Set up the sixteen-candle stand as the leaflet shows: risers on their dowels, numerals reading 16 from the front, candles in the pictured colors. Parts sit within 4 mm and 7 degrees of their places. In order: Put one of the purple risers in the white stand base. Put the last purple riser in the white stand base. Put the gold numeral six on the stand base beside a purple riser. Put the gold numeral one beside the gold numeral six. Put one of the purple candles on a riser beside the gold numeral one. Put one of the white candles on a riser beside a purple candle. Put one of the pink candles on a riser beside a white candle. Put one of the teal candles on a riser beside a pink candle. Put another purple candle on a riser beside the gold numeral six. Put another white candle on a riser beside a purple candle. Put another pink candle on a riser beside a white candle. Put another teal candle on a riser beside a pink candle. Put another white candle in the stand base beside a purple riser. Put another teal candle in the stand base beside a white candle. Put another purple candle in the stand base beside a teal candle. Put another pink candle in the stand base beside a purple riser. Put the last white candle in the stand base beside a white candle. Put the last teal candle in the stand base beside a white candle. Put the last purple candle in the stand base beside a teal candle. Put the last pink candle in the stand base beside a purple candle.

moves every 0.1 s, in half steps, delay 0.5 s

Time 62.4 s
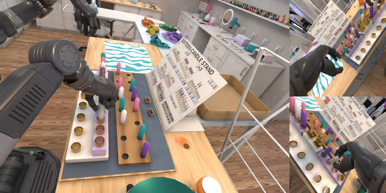C538 R483590344501600504582497557024t515528624i524567625m506566624r490542557l478541552e443567255 L444572444500600500403500526028t515475625i524432626m506432625r490459566l479460559e371568492

R517502614498500500500l500500502
R518504612498500500500
R516506612
R516508612498500498500
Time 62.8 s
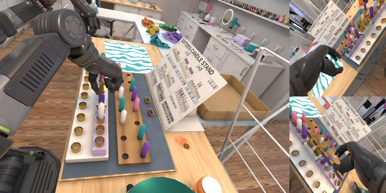C538 R485577356501600503582498557028t515526624i524569625m506568625r490540565l479539558e449557268 L444572444500600500403500526028t515475625i524432626m506432625r490459566l479460559e371568492

R516518610
R517530604
R514556584500500500500
R510576559
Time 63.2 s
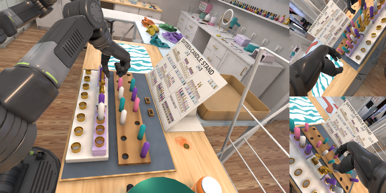C538 R488578377500600501582500557028t515526624i524569625m506568625r490540566l479539559e454554285 L444572445500600500403500526028t515475625i524432626m506432625r490459566l479460559e371568492

R505572531
R502554511
R498528500
hold
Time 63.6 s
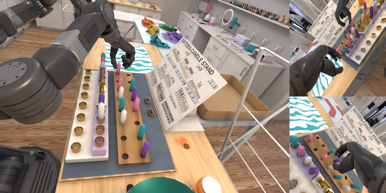C538 R492585402500600500582500558028t515525624i524569625m506568625r490540566l479539559e455555312 L444572445500600500403500526028t515475625i524432626m506432625r490459566l479460559e371567492

hold
hold
hold
hold
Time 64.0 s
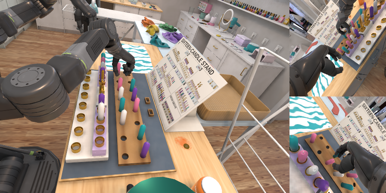C538 R493597406500600500582500557028t515525624i524569625m506568625r490540566l479539559e456561315 L444572444500600500403500526028t515475625i524432626m506432625r490459566l479460559e371567492

hold
R501498496
hold
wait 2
R498516498t500504501i500494500m500494500
